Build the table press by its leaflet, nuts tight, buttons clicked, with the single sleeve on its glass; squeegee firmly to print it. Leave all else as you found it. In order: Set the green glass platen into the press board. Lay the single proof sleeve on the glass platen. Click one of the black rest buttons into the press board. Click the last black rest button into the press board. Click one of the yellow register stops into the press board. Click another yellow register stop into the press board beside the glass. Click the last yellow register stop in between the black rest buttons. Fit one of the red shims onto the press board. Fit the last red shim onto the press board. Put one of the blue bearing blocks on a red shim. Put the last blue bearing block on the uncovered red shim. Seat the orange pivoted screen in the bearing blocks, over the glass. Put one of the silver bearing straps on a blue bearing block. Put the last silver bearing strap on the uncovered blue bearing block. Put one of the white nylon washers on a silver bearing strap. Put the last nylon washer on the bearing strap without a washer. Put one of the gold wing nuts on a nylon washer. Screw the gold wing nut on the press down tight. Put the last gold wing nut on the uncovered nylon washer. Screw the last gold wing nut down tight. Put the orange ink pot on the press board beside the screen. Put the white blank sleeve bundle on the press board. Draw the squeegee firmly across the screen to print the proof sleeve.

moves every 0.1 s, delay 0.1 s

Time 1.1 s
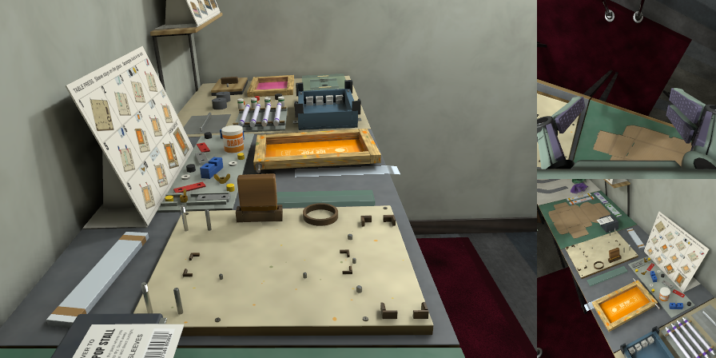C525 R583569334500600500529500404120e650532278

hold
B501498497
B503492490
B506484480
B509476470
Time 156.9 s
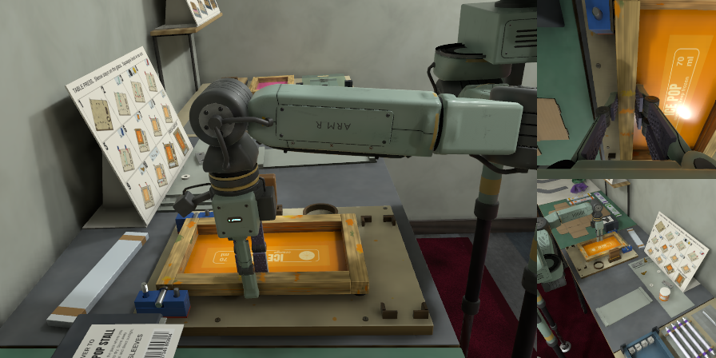C525 R486599383505600500507499600024e573548379

hold
hold
hold
R500492500
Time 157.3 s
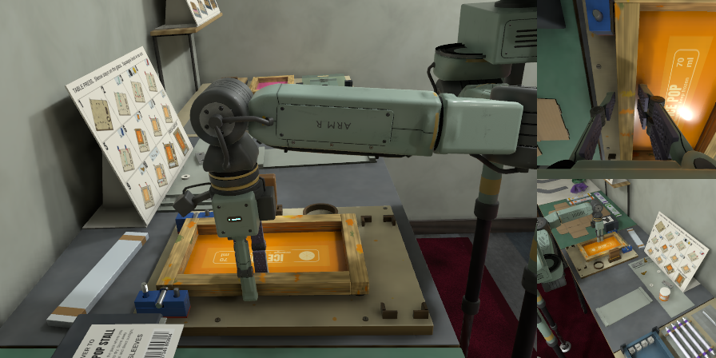C525 R486599383504600499507500600036e573548379

R500478500
R498469508500505500500
R495470523501514500500
R491477536501521500540
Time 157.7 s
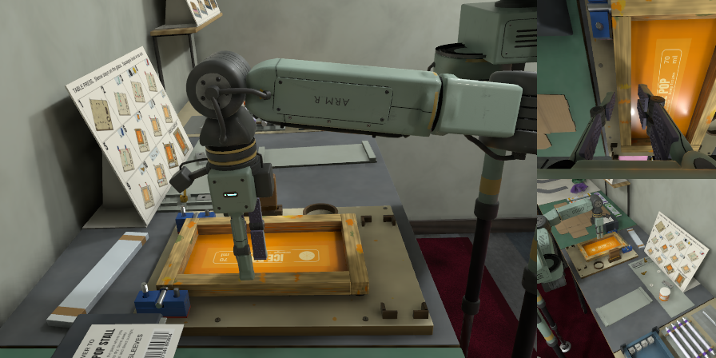C525 R486592384504600499510500600036e572544380

R489482544501526500540
R488484548501529501540
R488484549501530501540
R489485547501528500500
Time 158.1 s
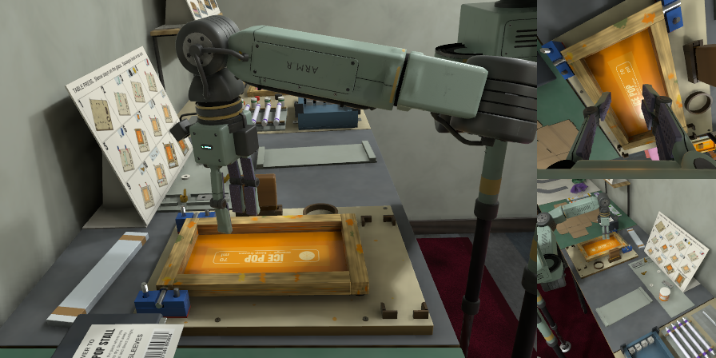C525 R480582404503600499550499586053e565541383

R489486546501527500500
R490488542501525500500
R491490535501521500500
R491495535501521501500
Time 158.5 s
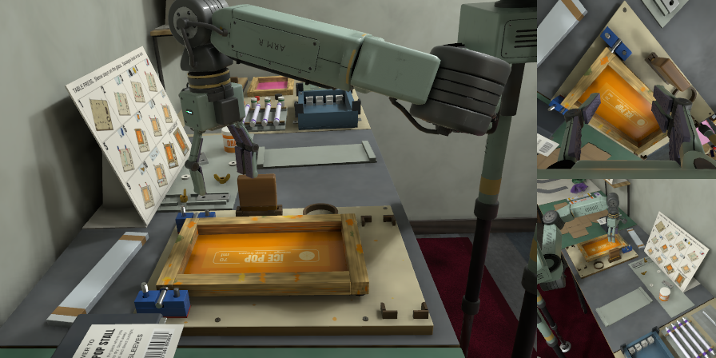C525 R475576423503600499579499561081e555538388

R489500543501525501500
R488503549501529501500
R488505550501530501500e472499520
R489508546501527500500e477495520
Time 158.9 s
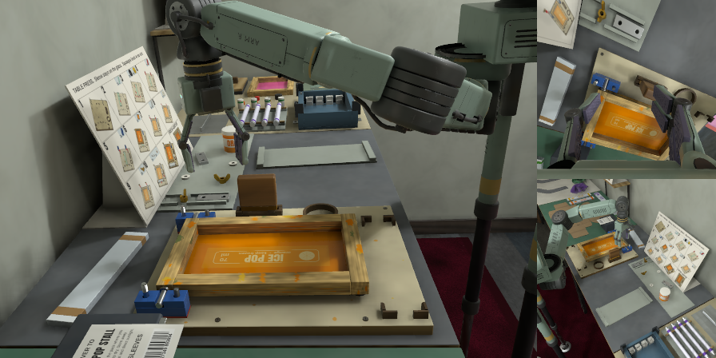C525 R470576442501600499597499525081e544539394

R491511538501523500500e480499517
R492518531501517501500
R493528527501511501500
R494534526500506501500
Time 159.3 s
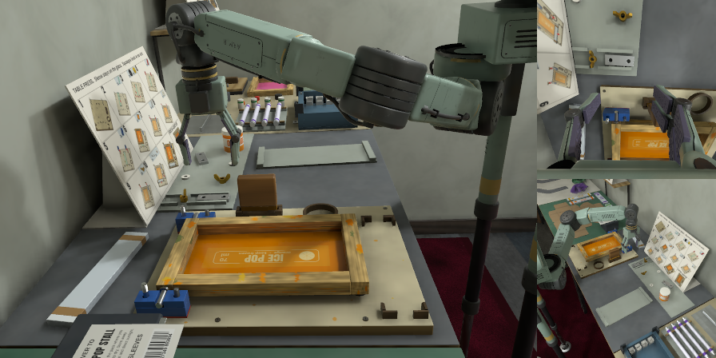C525 R466583458501600500600499495081e534539401

R494535525
R494531523
R496522516501500500500
R498515509
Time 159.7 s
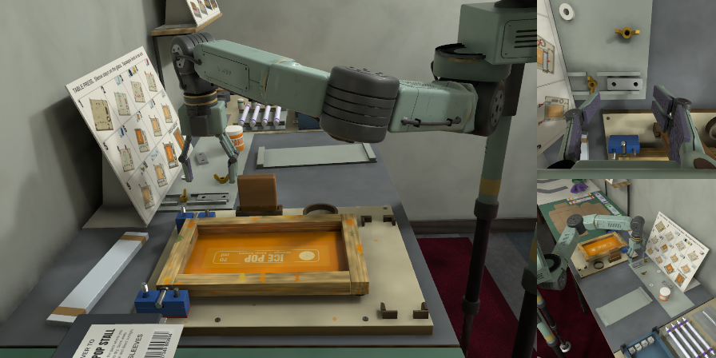C525 R463595467500600499600500491081e527545405

R500510503
R500508501
R500505500
R500503500
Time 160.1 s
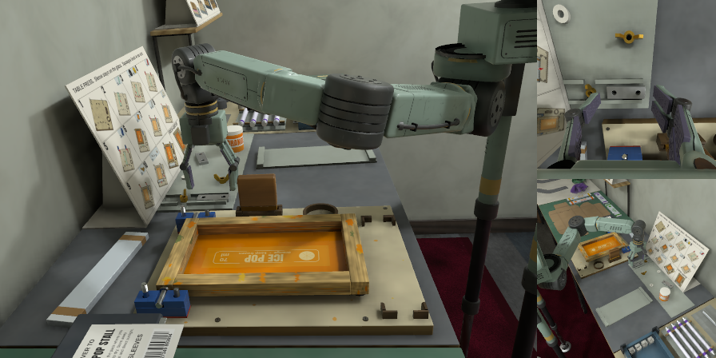C525 R462601469500600500600500491081e526548406

hold
hold
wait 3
R499507500
R499514500
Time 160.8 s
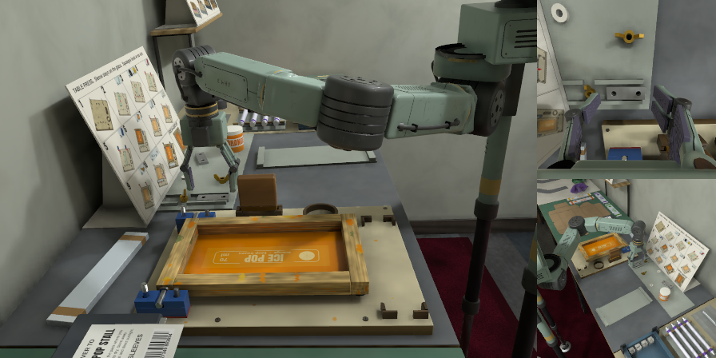C525 R463601469500600500600500491081e526548405

R499514500
R500509499
R500505500
R500503500500500500479
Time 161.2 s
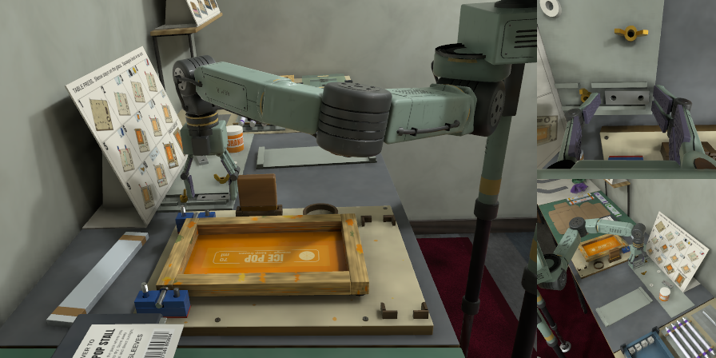C525 R462606469500600500600500491081e526551405

hold
hold
hold
hold
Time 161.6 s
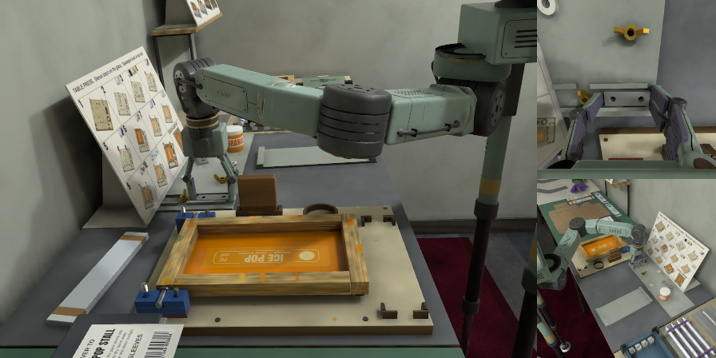C525 R462607469500600500600500491071e526551405

hold
hold
hold
R500497500
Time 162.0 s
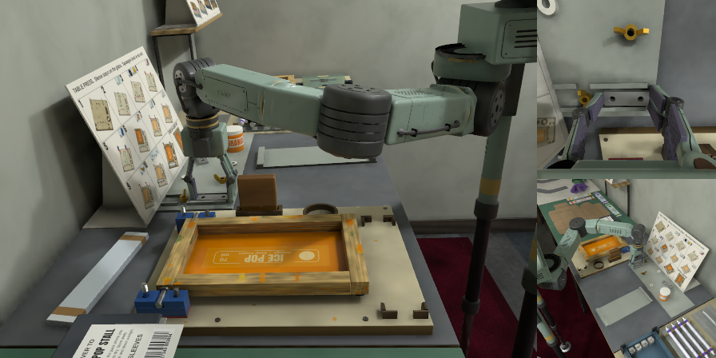C525 R462607469500600500600500491069e526551405

R500484499500498500500
R499470495500494500500
R498466481500479500500
R497471468500464500500
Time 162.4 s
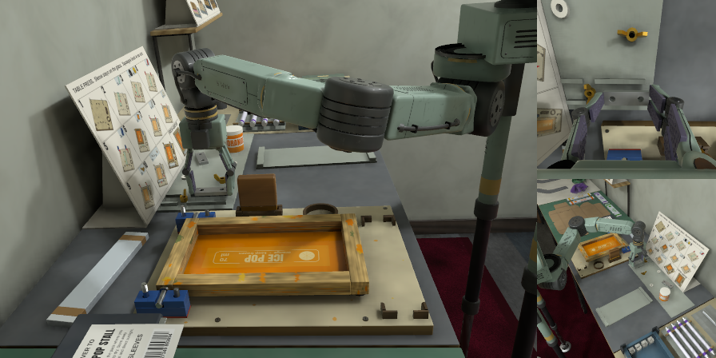C525 R462601468500600500600500495069e526548405

R496474460500456500500
R496476461500455500500
R496481465500460500500
R496486468500463499500
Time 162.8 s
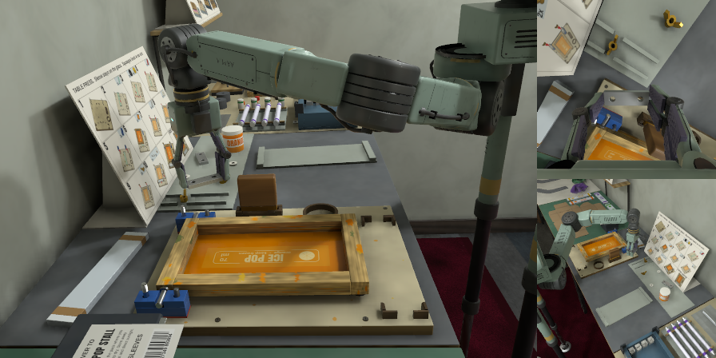C525 R461589453500600500586500551069e534540401

R497492469500465499500
R497495467499463500500
R496498466499462500500
R496500467500462500500
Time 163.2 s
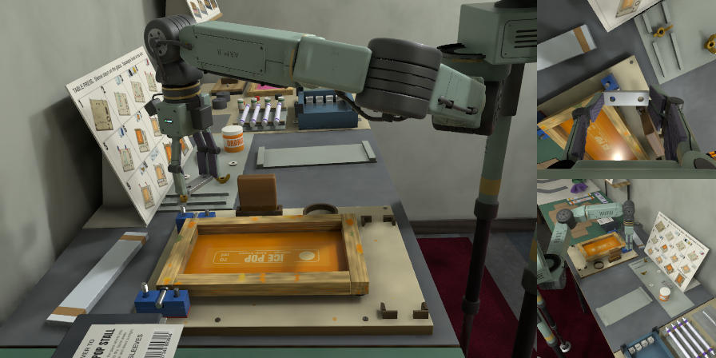C525 R460584439500600500546499589069e539536398

R496500466500460500500
R496500463499458500500
R496500463499459500500
R496501465499460501500
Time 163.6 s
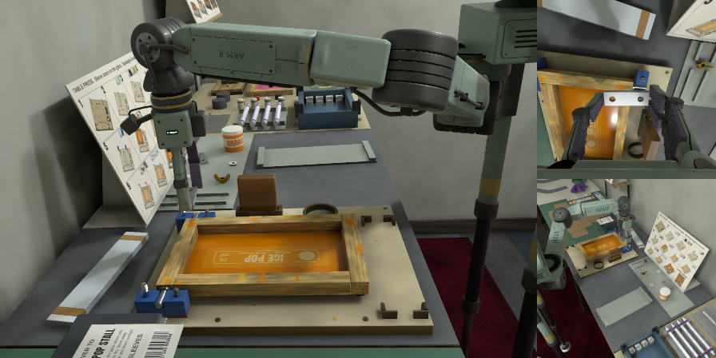C525 R458584424501600501487500599069e544533396

R496501463500457501500
R496502461500455500500
R496503460500454500500
R496502461499456500500
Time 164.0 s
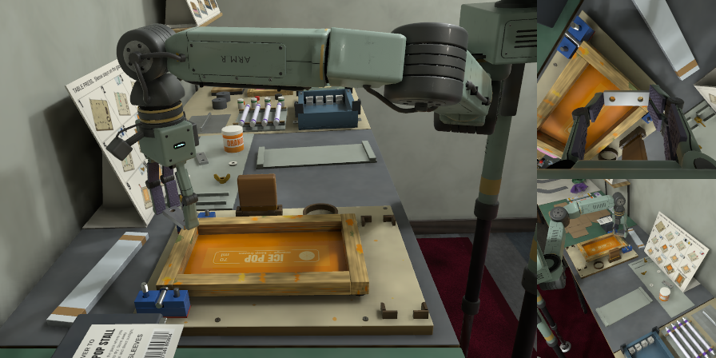C525 R457585408500600501431500572069e546532395

R496501461499456500500
R496502462500460500500
R496503463500474500500
R496503466499490500500
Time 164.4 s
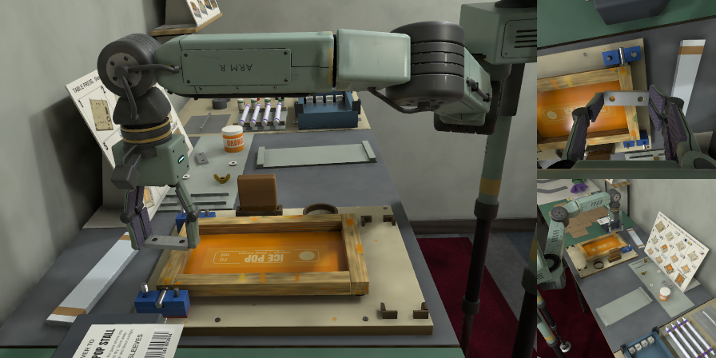C525 R456586393500600500403500523069e546532395

R497502472
R498502480
R499505489
R499508497
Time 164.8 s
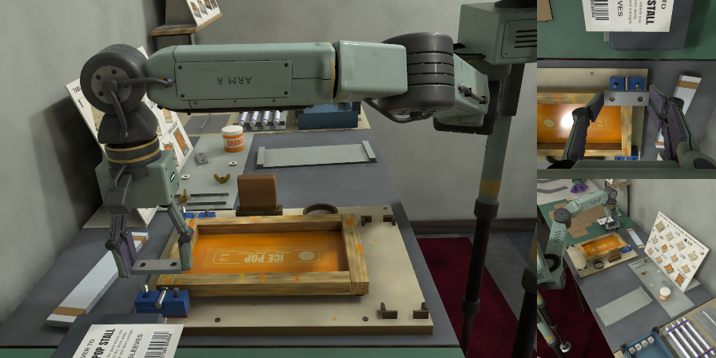C525 R455587379500600500400500507069e543535396

R499506500
R500504500
hold
hold
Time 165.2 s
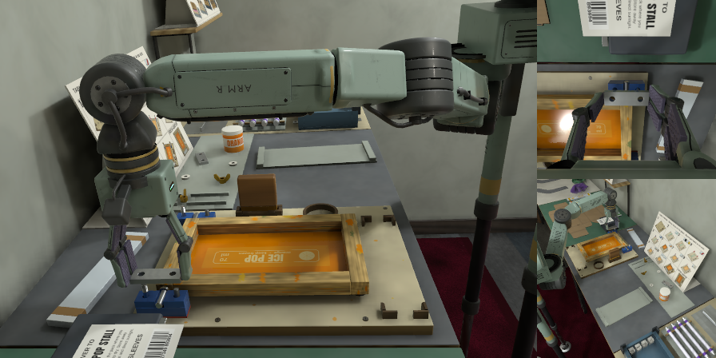C525 R455589378500600500400500508069e543536395

hold
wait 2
R500503499
R500506499
R500507499
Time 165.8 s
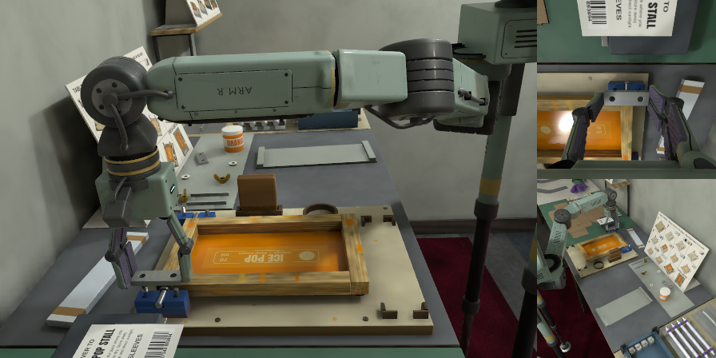C525 R455590378500600500400500508069e543536395

R500506500
hold
hold
hold
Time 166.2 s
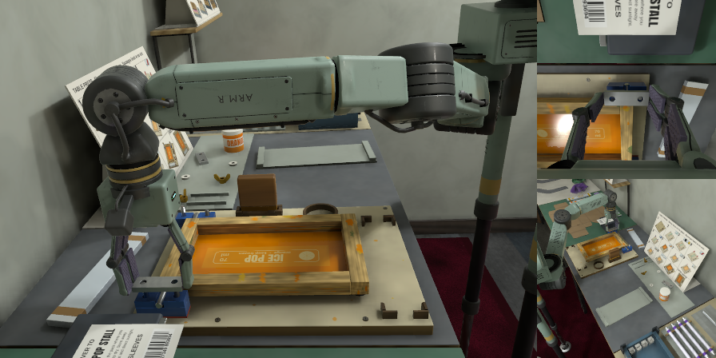C525 R455593378500600500400500508069e543537394

R500504500
R500509500
R500510500
R500508500
R500504500
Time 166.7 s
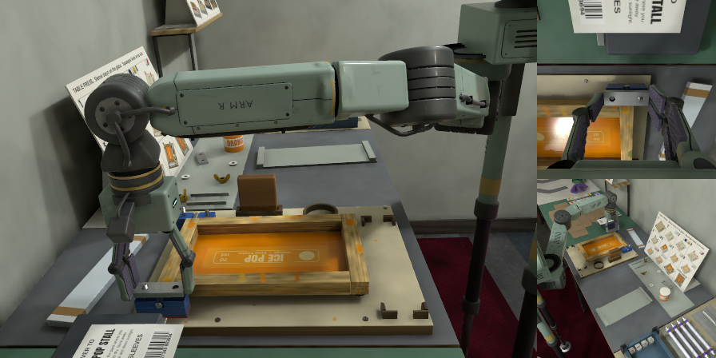C525 R455595378500600500400500508069e543539394

hold
R500501500
hold
R500501500500500500511
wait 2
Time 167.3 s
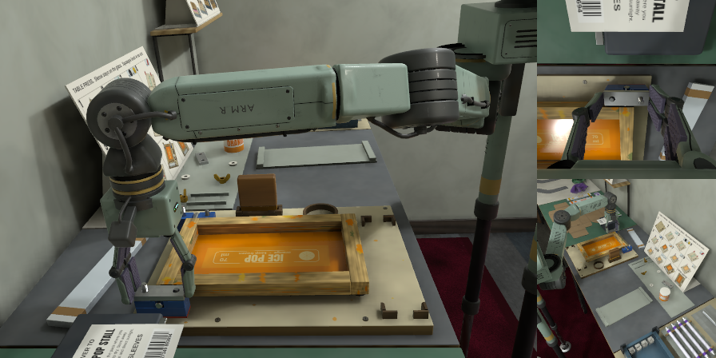C525 R455596378500600500400500508069e544539394

hold
hold
hold
hold
hold
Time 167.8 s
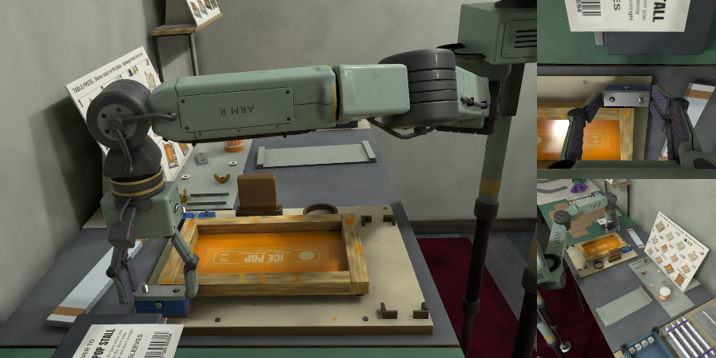C525 R455597378500600500400500508080e544539394

R500497501
R500487506500506500500
R500476513500513500500
R500478520500519500500
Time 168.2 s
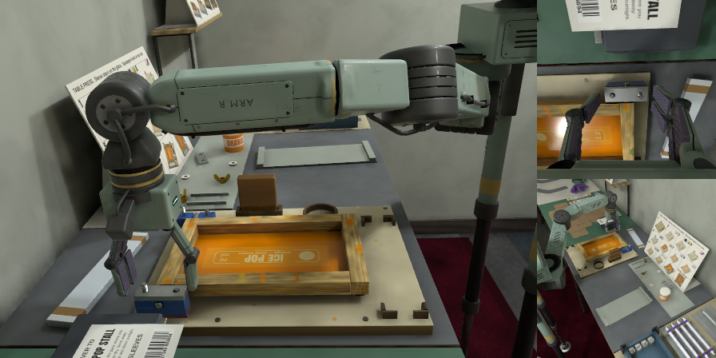C525 R455594379500600500401500511080e544538394

R499486525500523500500
R499493532500530500500
R499495538500536500500
R499497543501541500500
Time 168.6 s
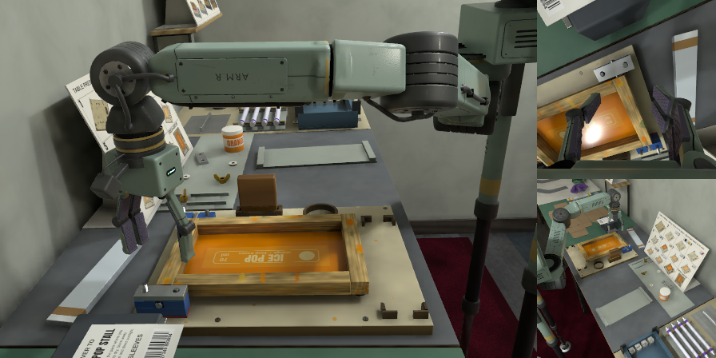C525 R454587391500600500413500550080e544534395

R499497546501544499500
R500498547500544499500
R500498546500544500500
R499498548501545500500
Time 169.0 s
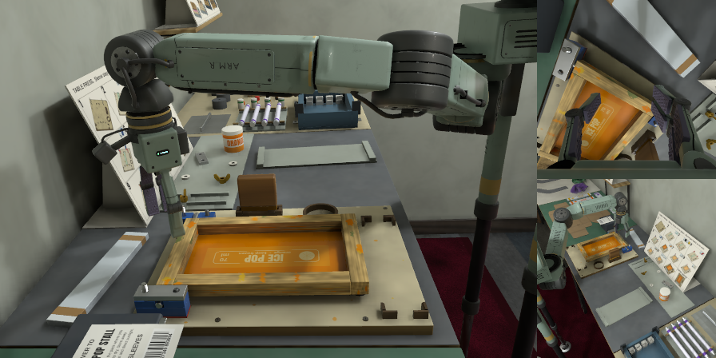C525 R453586411500600500461500592080e543534397

R499499546501544500500
R499500547500544500500
R499500544500543500500
R499500540500539500500
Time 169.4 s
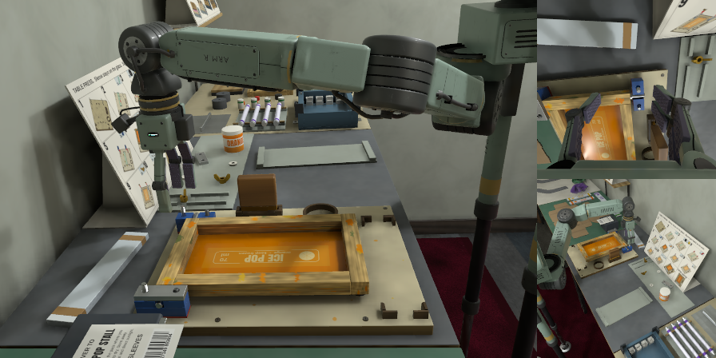C525 R453586428500600500517500598080e538535400

R499502537501535500500
R499505539501536499500
R499507544500541499500
R499507547500544500500
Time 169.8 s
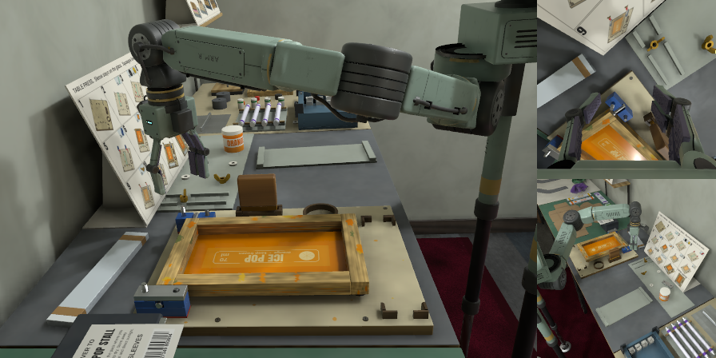C525 R452587445500600500568500574080e531538404

R500508546500545500500
R500509546500544500500
R499509546501544500500
R499508547501544500500
